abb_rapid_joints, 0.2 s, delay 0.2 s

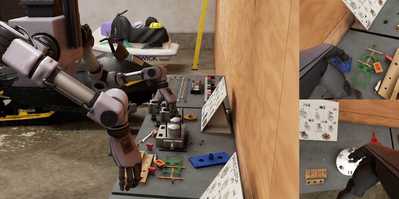R joints -34 113 97 -71 48 -137, 391 -431 1219, -41 38 -83, 71 -44 -55, 96, tips 15 -12 123, 26 105 124, 5 106 125, -16 106 122, -40 102 103. L joints -1 37 110 51 -82 -15, 419 376 1073, -23 0 -97, -84 50 20, 73, tips 15 -2 124, 24 -91 126, 5 -91 125, -11 -40 66, -27 -37 60. Torso joints 695. Base. Camera 625 -1303 1753, -16 93 -33, 99 16 -2
T_ROB_R: MoveAbsJ [-33.7,112.7,97.2,-70.5,47.6,-137.2], vmax, fine, tool0;
T_ROB_R: g_MoveTo 96.0;
T_ROB_R: Set_thumb [15.1,-12.1,123.1];
T_ROB_R: Set_index [25.9,105.4,124.4];
T_ROB_R: Set_middle [5.0,106.3,125.3];
T_ROB_R: Set_ring [-16.1,106.2,121.7];
T_ROB_R: Set_little [-39.7,102.0,103.2];
T_ROB_L: MoveAbsJ [-1.2,36.6,109.9,51.3,-82.0,-15.1], vmax, fine, tool0;
T_ROB_L: g_MoveTo 73.2;
T_ROB_L: Set_thumb [15.3,-2.4,124.4];
T_ROB_L: Set_index [24.5,-90.5,125.6];
T_ROB_L: Set_middle [5.0,-90.7,125.3];
T_ROB_L: Set_ring [-11.3,-40.1,66.5];
T_ROB_L: Set_little [-27.0,-37.5,59.8];
Set_torso [695.4];
Set_base [0.0,0.0,0.0];

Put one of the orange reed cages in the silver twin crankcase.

T_ROB_R: MoveAbsJ [-33.8,112.7,97.2,-70.5,47.5,-137.3], vmax, fine, tool0;
T_ROB_R: Set_thumb [15.0,-12.0,123.1];
T_ROB_L: MoveAbsJ [-5.3,21.2,101.4,42.2,-69.9,-36.4], vmax, fine, tool0;
T_ROB_L: g_MoveTo 69.9;
T_ROB_L: Set_thumb [15.3,-4.2,124.4];
T_ROB_L: Set_index [24.3,-89.1,125.5];
T_ROB_L: Set_middle [5.0,-89.0,125.3];
T_ROB_L: Set_ring [-11.3,-40.1,65.8];
T_ROB_L: Set_little [-26.9,-37.5,58.8];
